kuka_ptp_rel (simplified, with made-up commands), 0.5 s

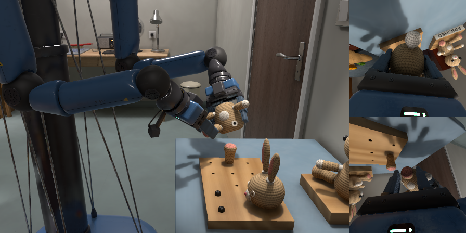R joints -25 1 102 34 -70 -46, 466 90 892, 25 69 -68, -93 36 2, 42. L joints 14 -7 111 37 -80 -95, 494 179 890, 50 -49 -71, 87 25 43, 79. Torso joints 705. Base. Camera 794 -542 1188, -53 78 -34, 83 56 0

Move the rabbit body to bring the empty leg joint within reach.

R: PTP_REL {A1 -1.23, A2 -0.14, A3 7.22, A4 -9.77, A5 -8.32, A6 -13.82}
R: GRIP(45.3)
L: PTP_REL {A1 1.58, A2 0.50, A3 -1.08, A4 0.03, A5 0.64, A6 -6.16}
L: GRIP(69.2)
